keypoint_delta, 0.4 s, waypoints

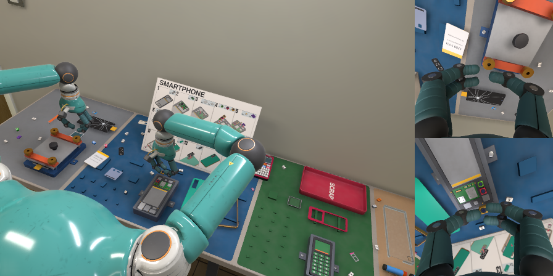R -81 824 760, -1 100 0, -79 -1 61, 5, tips 0 -13 130, 12 11 131, -12 6 129. L -420 771 899, -2 100 -3, -99 -2 16, 14, tips 0 17 129, 12 -15 131, -12 -15 130. Base. Camera 881, 6 65 76, 100 -9 0

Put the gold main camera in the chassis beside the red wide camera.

R490517501495499501501499494t500504498i500494497m500499501 L500501500505499499496499501t500499499i500499500m500500500 B500500500
